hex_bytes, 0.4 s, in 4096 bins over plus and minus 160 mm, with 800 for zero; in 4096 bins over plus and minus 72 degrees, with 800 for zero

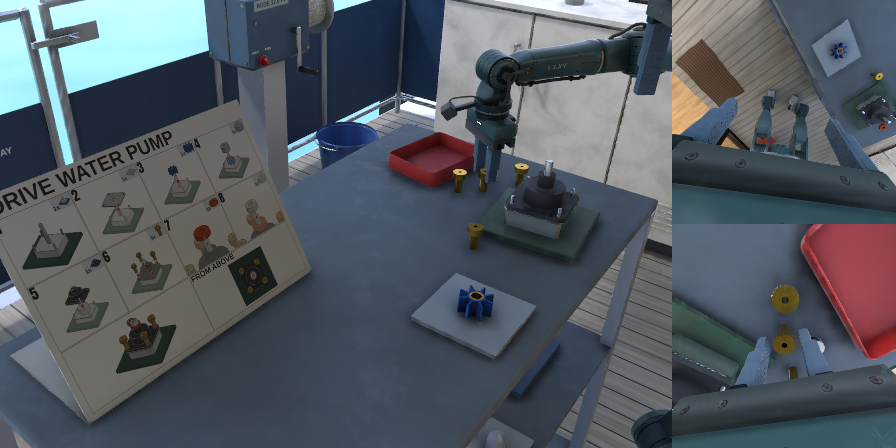R 299 605 1173, 2 100 1, -31 -1 95, 38. L 335 242 614, 0 100 0, -9 0 100, 110. Base. Camera 1510, 0 53 85, 100 -1 0

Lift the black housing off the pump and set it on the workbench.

7F07C15E57F880D7644B5800800800800800800000800800800
